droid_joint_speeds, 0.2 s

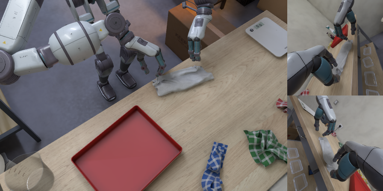R joints 84 54 -79 142 12 -71 52, 573 -73 910, 40 -6 -91, 76 57 30, 33, tips 21 31 153, 30 84 155, 6 85 154. L joints 95 69 -86 132 37 -33 22, 616 142 910, 40 -8 -91, -49 82 -29, 32, tips 21 -32 153, 30 -84 155, 6 -85 155. Torso joints 430. Base. Camera 1067 -472 1790, -41 29 -87, 58 81 0

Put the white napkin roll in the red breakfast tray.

[0.13, 0.11, 0.24, -0.08, 0.69, 0.06, 0.16, 0.58, 0.000, -0.036, 0.000, 0.000, 0.034, 0.000, 0.000, 0.035, 0.000, 0.27, -0.03, 0.01, -0.17, 0.82, -0.16, -0.05, 0.58, 0.000, 0.034, 0.000, 0.000, -0.034, 0.000, 0.000, -0.034, 0.000, 0.000, 0.000, 0.000, 0.00]
